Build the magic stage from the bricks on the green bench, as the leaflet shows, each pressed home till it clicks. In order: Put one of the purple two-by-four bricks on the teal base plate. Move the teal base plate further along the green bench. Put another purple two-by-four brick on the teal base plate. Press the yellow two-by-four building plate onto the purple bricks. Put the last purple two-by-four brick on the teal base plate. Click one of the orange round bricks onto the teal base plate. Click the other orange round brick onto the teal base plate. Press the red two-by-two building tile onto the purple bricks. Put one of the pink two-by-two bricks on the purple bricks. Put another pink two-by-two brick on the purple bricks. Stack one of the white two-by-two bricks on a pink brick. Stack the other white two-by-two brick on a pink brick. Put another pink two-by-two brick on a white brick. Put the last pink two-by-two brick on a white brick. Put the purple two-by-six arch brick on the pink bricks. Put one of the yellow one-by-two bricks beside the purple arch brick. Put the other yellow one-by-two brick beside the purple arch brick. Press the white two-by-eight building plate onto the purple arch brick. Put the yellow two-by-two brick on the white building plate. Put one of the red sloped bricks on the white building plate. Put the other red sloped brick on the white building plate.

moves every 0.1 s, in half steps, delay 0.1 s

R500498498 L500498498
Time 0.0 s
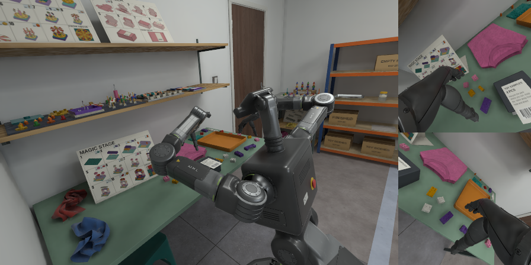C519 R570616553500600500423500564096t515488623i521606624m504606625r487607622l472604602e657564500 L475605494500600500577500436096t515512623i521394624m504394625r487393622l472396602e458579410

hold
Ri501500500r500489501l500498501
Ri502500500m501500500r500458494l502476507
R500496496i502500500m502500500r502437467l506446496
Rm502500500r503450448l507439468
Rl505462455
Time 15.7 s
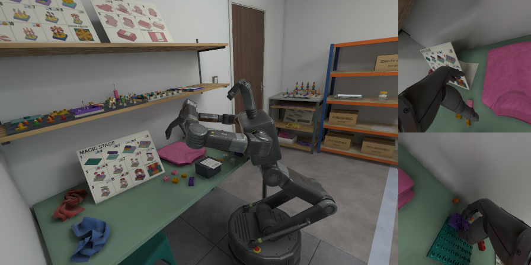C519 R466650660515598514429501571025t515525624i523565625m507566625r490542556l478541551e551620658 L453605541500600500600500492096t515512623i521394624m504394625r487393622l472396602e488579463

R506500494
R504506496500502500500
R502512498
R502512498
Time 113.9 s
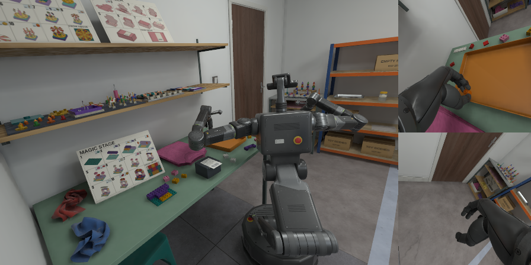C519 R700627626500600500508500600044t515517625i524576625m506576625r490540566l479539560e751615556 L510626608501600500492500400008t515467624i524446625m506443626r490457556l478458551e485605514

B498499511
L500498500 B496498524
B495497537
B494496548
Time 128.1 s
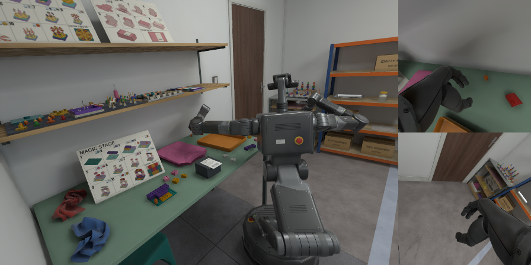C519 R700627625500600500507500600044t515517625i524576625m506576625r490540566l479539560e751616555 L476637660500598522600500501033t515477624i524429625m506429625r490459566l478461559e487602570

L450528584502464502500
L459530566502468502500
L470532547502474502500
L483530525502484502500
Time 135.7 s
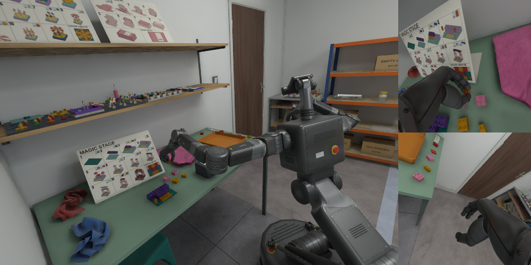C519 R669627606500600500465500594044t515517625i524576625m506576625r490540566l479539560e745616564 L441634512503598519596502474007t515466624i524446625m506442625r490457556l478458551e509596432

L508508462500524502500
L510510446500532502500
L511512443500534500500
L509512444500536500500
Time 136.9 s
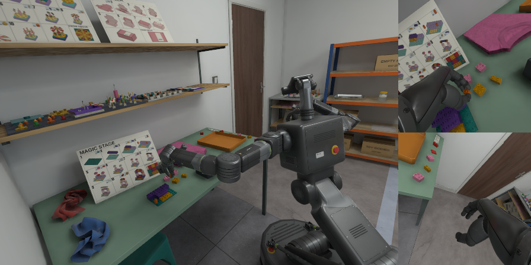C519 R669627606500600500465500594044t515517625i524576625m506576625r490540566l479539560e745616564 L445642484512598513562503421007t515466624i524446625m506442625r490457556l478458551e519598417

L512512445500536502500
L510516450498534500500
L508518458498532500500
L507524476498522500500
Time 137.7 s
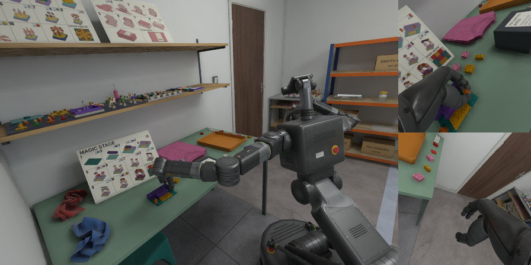C519 R669627606500600500465500594044t515517625i524576625m506576625r490540566l479539560e745616564 L448650469515599507531502405007t515466624i524446625m506442625r490457556l478458551e518602418

hold
hold
L504500500502500502500
L504502500502500504500
L504504500
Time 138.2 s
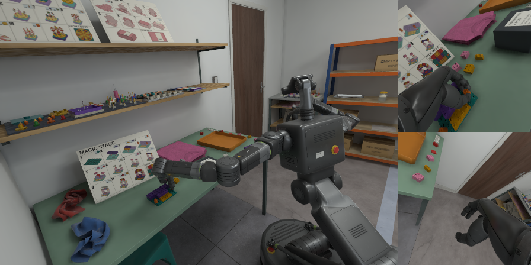C519 R669627606500600500465500594044t515517625i524576625m506576625r490540566l479539560e745616564 L448650469514599508531503405007t515466624i524446625m506442625r490457556l478458551e518602418

L502508502
L502508502
L502506502
L502508502
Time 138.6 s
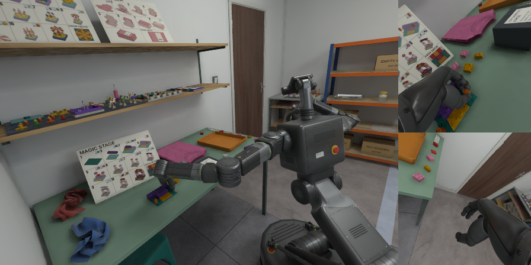C519 R669627606500600500465500594044t515517625i524576625m506576625r490540566l479539560e745616564 L448652469513599508531503405007t515466624i524446625m506442625r490457556l478458551e519602417

L502510500
L502508500t501487496
Li499506498m499508497
L500500500
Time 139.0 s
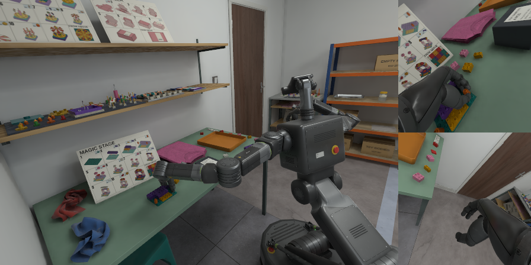C519 R670627606500600500465500594044t515517625i524576625m506576625r490540566l479539560e745616564 L448654469513599508531504405007t515466624i524446625m506442625r490457556l478458551e519603417

L500498500
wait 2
L502498500t500493498i499502499m500504498
L502496500t500499500i500499500m500501500
Lt500501500m500499500
L502496502t500502500i500499500m500499500
L502486502t500502500i500498500m500498500
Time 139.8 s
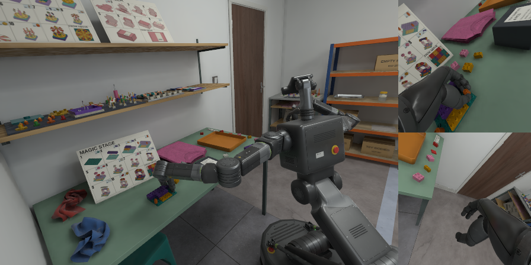C519 R669627606500600500465500594044t515517625i524576625m506576625r490540566l479539560e745616564 L448653469513599508531504405009t515467624i525445625m505441626r490457556l478458551e519603417

L502474502t500503500i500497500m500497500
L502462500t500506500i500489500m500493500r500500503l500500502
L502456500r500501504l500501503
L500468500t500502500i499493500r500502507l501503504
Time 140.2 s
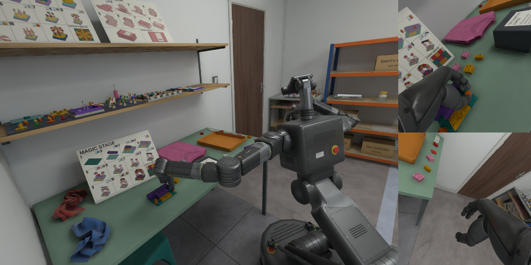C519 R669627606500600500465500594044t515517625i524576625m506576625r490540566l479539560e745616564 L448649469513599508531504405017t515471624i525441625m505438626r490457557l478458551e519602417

Lm501499499l501502505
Lr500499503l500500503
L502498502r500500502l500500503
Lr500500502
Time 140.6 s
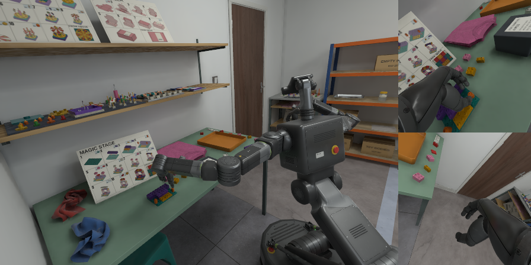C519 R669627606500600500465500594044t515517625i524576625m506576625r490540566l479539560e745616564 L448646469513599508531503405024t515473624i524434625m506434625r490459563l478461557e519601417

Lt500501501i500498501
Lt500509502i499488502m499507496
Lt500523502i497474502m499518478
Lt500532499i495469499m499520463
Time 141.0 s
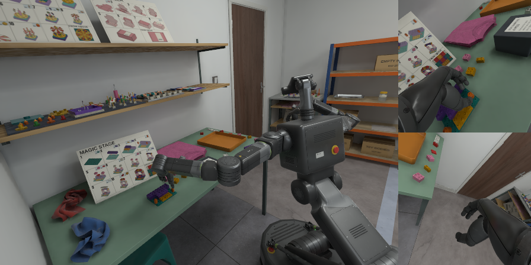C519 R669627606500600500465500594044t515517625i524576625m506576625r490540566l479539560e745616564 L448646469513599508531504405031t515478626i523426627m506438622r490459565l478461559e519601417

Lt500530497i495474496m499512461r500501501l501500501
Lm501505473
Li496494498
Li497498499m501501495
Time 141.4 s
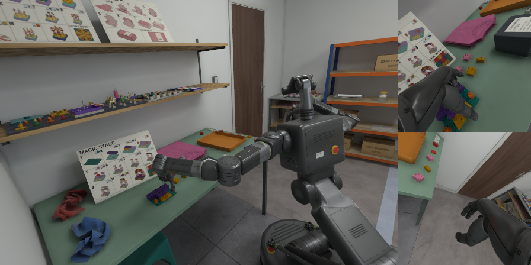C519 R669627606500600500465500594044t515517625i524576625m506576625r490540566l479539560e745616564 L448646469513599508531504405071t515511623i518395624m506456578r490460566l479461559e519601417

hold
L500490506t500490501i499505501
L499480516500496500500t500484501i499510501
L498476534498488502500t500485499i500512501
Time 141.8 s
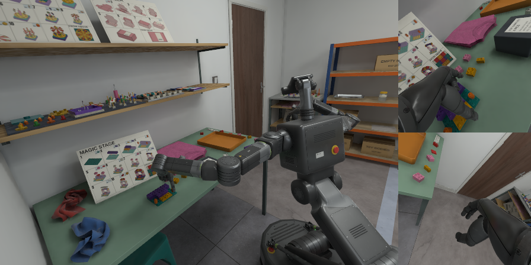C519 R669627606500600500465500594044t515517625i524576625m506576625r490540566l479539560e745616564 L448645470513599508531504405064t515507624i515399625m507456575r490460566l479461560e519601417

L496484550494478502500t500489493i500509499e498496502
L495492560492470504500t500489486i500510491
L493496564494466504500t501490485i500512484
L493496564494466504500t500495491i501511484
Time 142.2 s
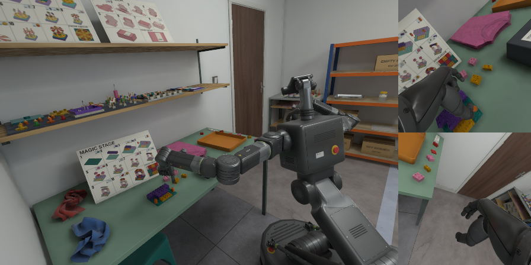C519 R670627606500600500465500594044t515517625i524576625m506576625r490540566l479539560e745616564 L447642480510599506546501411038t515488614i515415621m507456575r490460566l479461560e518600418

L493496564494466506500t500498497i500502497
L493496564492466506500t500495498i500499504m500500498r500500499l500500499
L495496564494466506500t500499499i500500498m500500499r501500500l500499500
L495496564494468506500t500500501i500501498r500499500l500499500
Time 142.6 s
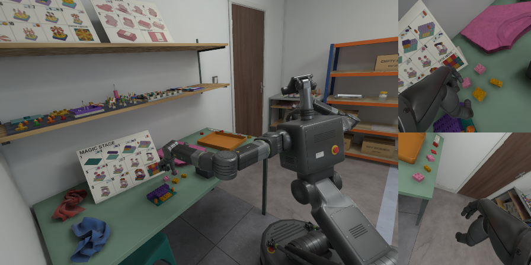C519 R669627606500600500465500594044t515517625i524576625m506576625r490540566l479539560e745616564 L445642492506600503565499424030t516483608i515420614m507456574r490460566l479461559e516596421

L495496558494468506500t501498500i501505496m500500499r500500498l500500499
L494496552494472506500t501493498i501507497m500500497r500500497l500500497
L496496542496478506500t501492497i501507497r500500497
L497496526498486504500t500493497i501506496m500500497r500500497l501499497
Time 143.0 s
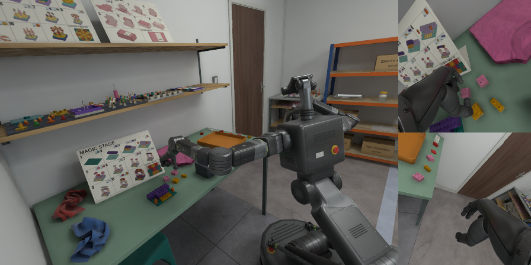C519 R669627606500600500465500594044t515517625i524576625m506576625r490540566l479539560e745616564 L443642503501600500579499439022t516479607i516427608m507456572r490460564l479460557e512594427

L501498512t500505500i500495500m500500503r500500502l500501502
Li499494501r500500502l500501503
Lt500507501
Lr500500502
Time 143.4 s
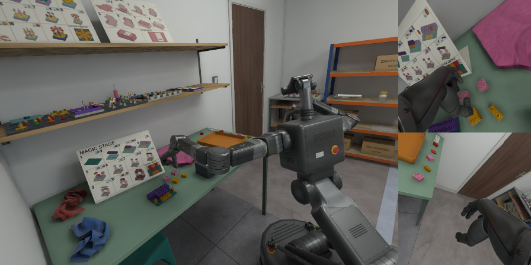C519 R669627606500600500465500594044t515517625i524576625m506576625r490540566l479539560e745616564 L443642506500600500582500443026t517481606i516424608m507457574r490460564l479461559e510595429

hold
B502495496
B507486489
B511476480
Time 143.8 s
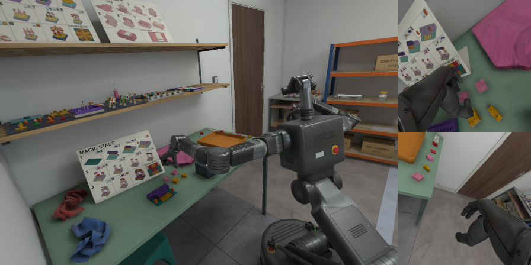C519 R671626607501600501466500594044t515517625i524576625m506576625r490540566l479539560e746616564 L444643508500600500581500442028t516483606i516424608m507456574r490460566l478461559e511595430

B515466473
B519458466
B522451461
B524445456
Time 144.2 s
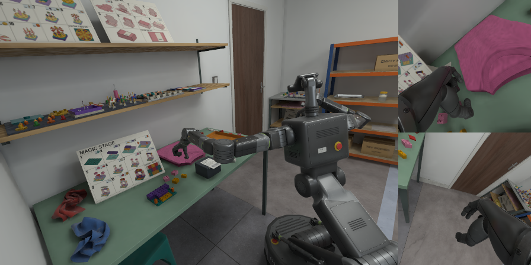C519 R696627616500600500474500597044t515517625i524576625m506576625r490540566l479539560e764615566 L460642537500600500576500435028t516483606i516424608m507456574r490460566l478461559e519595451

B525441453
B526438450
B526439451
B526440452
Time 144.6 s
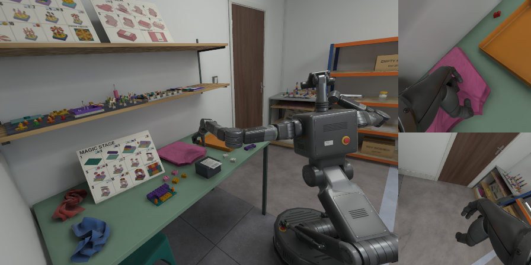C519 R736627625500600500488500599044t515517625i524576625m506576625r490540566l479539560e796616566 L492642582500600500566500425028t516483606i516424608m507456574r490460566l478461559e537595486

B524444455
B522448458
B519455463
B517462469
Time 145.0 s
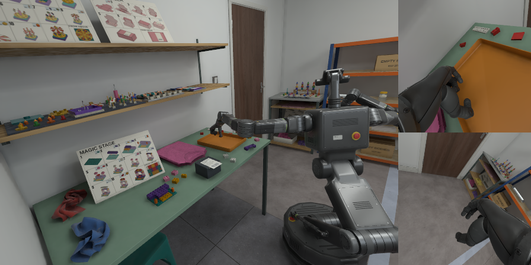C519 R775627629500600500502500600044t515517625i524576625m506576625r490540566l479539560e826616562 L527642618500600500555500417028t516483606i516424608m507456574r490460566l478461559e559595519

B513471476
L496500498 B509480484
B505491492
hold
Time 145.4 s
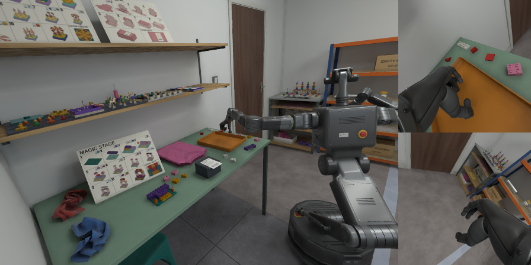C519 R794627628500600500508500600044t515517625i524576625m506576625r490540566l479539560e843616558 L546642633500600500550500413028t516483606i516424608m507456574r490460566l478461559e573595535

hold
hold
hold
hold
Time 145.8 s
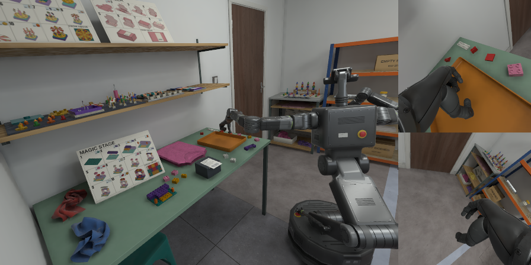C519 R792627628500600500508500600044t515517625i524576625m506576625r490540566l479539560e843616558 L544642633500600500550500413028t516483606i516424608m507456574r490460566l478461559e573595535

hold
hold
L507504522500490500500
L516510545500478500500
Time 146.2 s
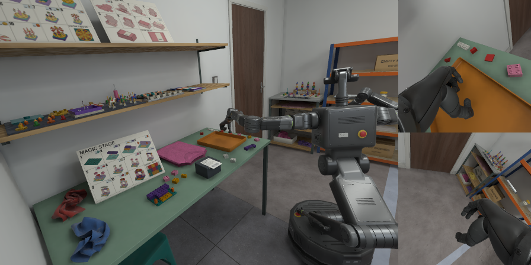C519 R793627628500600500508500600044t515517625i524576625m506576625r490540566l479539560e843616558 L545642634500600500550500414028t516483606i516424608m507456574r490460566l478461559e573595536

L523518569500468500500
L526520579500462502500
L528522585500460502500
L530520585500460500500
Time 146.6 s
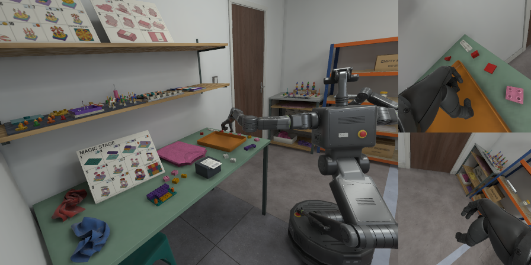C519 R793627628500600500508500600044t515517625i524576625m506576625r490540566l479539560e843616558 L549646648500600500568500427028t516483606i516424608m507456574r490460566l478461559e573598548

L528522585500460500500
L528522583500460502500
L525526573500462502500
L521530557500468502500
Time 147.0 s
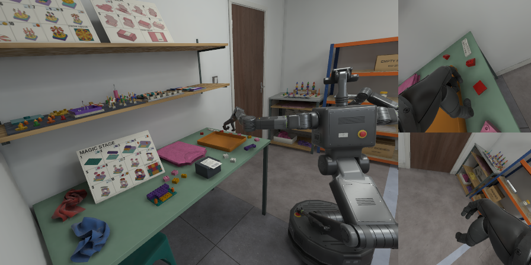C519 R793627628500600500508500600044t515517625i524576625m506576625r490540566l479539560e843616558 L555651665501600499586499448028t516483606i516424608m507456574r490460566l478461559e577605570

L511530532502480502500
L505528512502490502500e511506522
L500518498
L502504498500498500500
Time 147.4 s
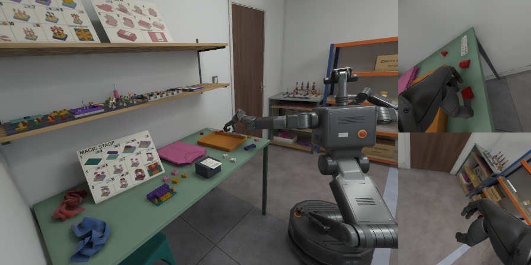C519 R793627628500600500508500600044t515517625i524576625m506576625r490540566l479539560e843615557 L557658671500600500592500460028t516483606i516424608m507456574r490460566l478461559e582608581

hold
hold
hold
L502498496
L502502494
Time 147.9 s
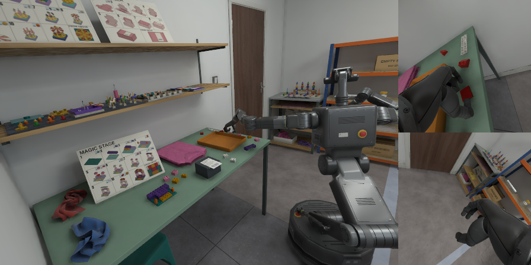C519 R793627628500600500508500600044t515517625i524576625m506576625r490540566l479539560e843615557 L557658671500600500592500461028t516483606i516424608m507456574r490460566l478461559e582608581

L504504492
L504504494
L504504496
L502506496
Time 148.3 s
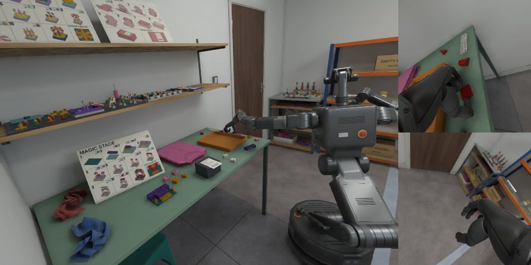C519 R793627628500600500508500600044t515517625i524576625m506576625r490540566l479539560e843615557 L557659670500600500592500461028t516483606i516424608m507456574r490460566l478461559e582608580

L500508498
L500508498
L500506498
L502496498
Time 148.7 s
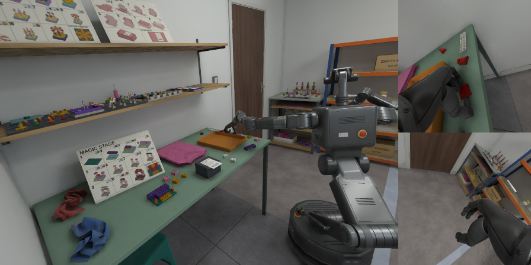C519 R793627628500600500508500600044t515517625i524576625m506576625r490540566l479539560e843615557 L557661670500600500592500461028t516483606i516424607m507456574r490460566l478461559e582609580

hold
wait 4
Lt500499500i500502500
Lt500495500i500505500
Li501505500
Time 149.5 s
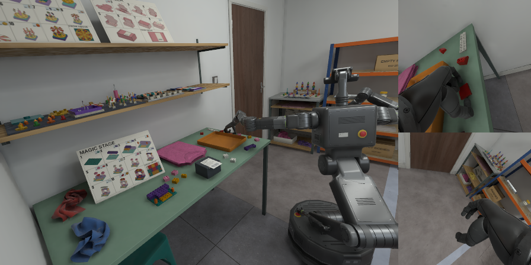C519 R793627628500600500508500600044t515517625i524576625m506576625r490540566l479539560e843615557 L557661670500600500592500461027t516482606i516425608m507456574r490460566l478461559e582609580

Lt501496500i501505500
Li501505500
Lt500499500i500505500
Lt499503500i500505500
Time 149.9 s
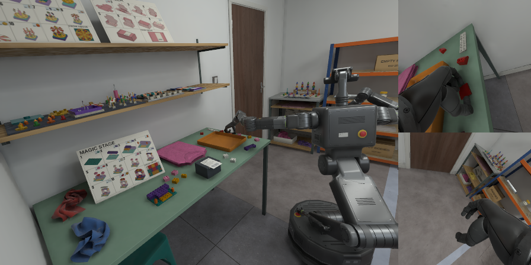C519 R793627628500600500508500600044t515517625i524576625m506576625r490540566l479539560e843615557 L557661670500600500592500461019t517477607i517432608m507456574r490460566l478461559e582609580

Lt499504500i500505500
L502498498t500499499i500501499
L502500498t501494499i501502499m500500498r500500498l500500499
Lt501492499i501503498m500500497r500500497l501500497
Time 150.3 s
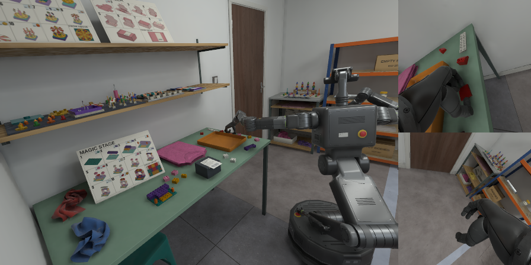C519 R793627628500600500508500600044t515517625i524576625m506576625r490540566l479539560e843615557 L557661670500600500592500461018t516479606i518435607m507456574r490460566l478461559e582609580

L500500498i501505498m500500497
L500502500t500496499m500500497r500500497l501499497
Lm500500497r500500497
Li501505498m500500497r500500497l500499498
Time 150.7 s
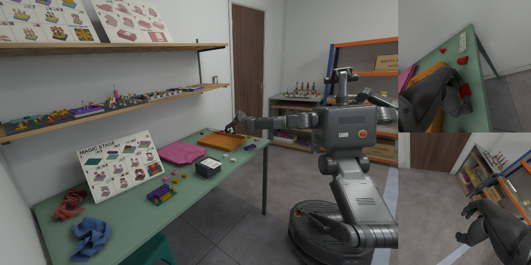C519 R793627628500600500508500600044t515517625i524576625m506576625r490540566l479539560e843615557 L557661670500600500592500461016t517476607i518434608m507456570r490460562l479461556e582609580

L500500498m500500497r500500497l500500498
hold
Lm500500497r500499497l500499498
hold
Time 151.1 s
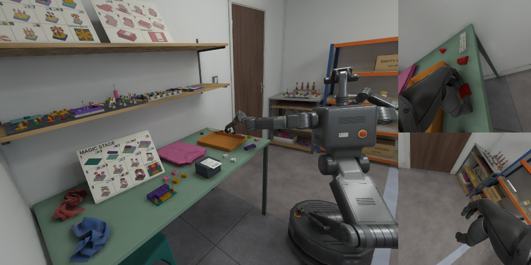C519 R793627628500600500508500600044t515517625i524576625m506576625r490540566l479539560e843615557 L557661670500600500592500461016t517475607i518433608m507456567r491460559l479460553e582609580

Lm500500497l500499498
Lm500499498r499499499l500499499
hold
hold
L498476496r500499499
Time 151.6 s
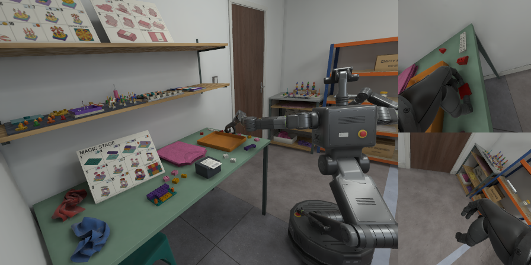C519 R793627628500600500508500600044t515517625i524576625m506576625r490540566l479539560e843615557 L557661670500600500592500461016t517475607i518433608m507455563r490459557l478458551e582609580

L494454490500502500500
L476442465500508500500
L459448438500516502500
L444454418500518502500
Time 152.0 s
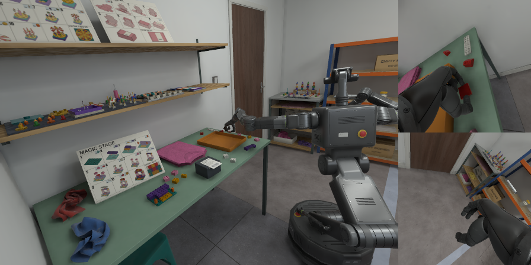C519 R793627628500600500508500600044t515517625i524576625m506576625r490540566l479539560e843615557 L554653666500600499590500457016t517475607i518433608m507455563r490458556l478458551e580607577

L440462413500520500500
L440466411500520500500
L442468415500518500500
L453472428500514500500
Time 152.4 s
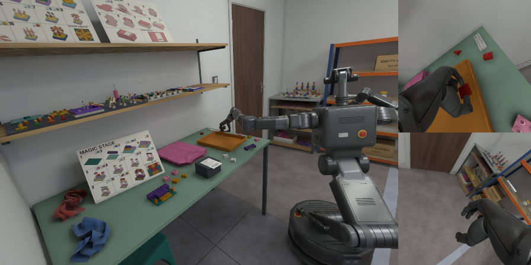C519 R793627628500600500508500600044t515517625i524576625m506576625r490540566l479539560e843615557 L542646648499600500584501445016t517475607i518433608m507455563r490458556l478458551e574601558

L463478442498512500500
L474482459498510500500
L481486471500506500500
hold
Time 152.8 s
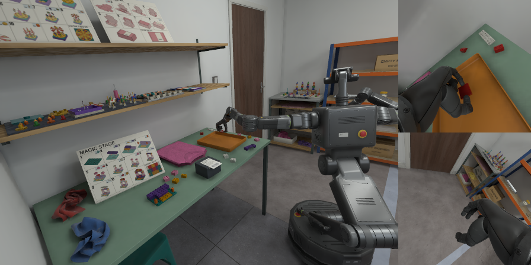C519 R793627628500600500508500600044t515517625i524576625m506576625r490540566l479539560e843615557 L535642638499600499579500439016t517475607i518433608m507455563r490458556l478458551e573596547

L498496492
hold
hold
hold
B498501501
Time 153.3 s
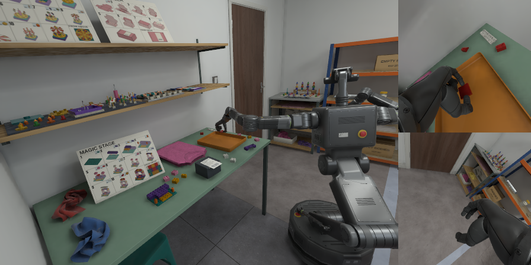C519 R793627628500600500508500600044t515517625i524576625m506576625r490540566l479539560e843615557 L534642637499600499579501439016t517475607i518433608m507455563r490458556l478458551e573596545

B493505502
B486510504
B478515507
B471520510
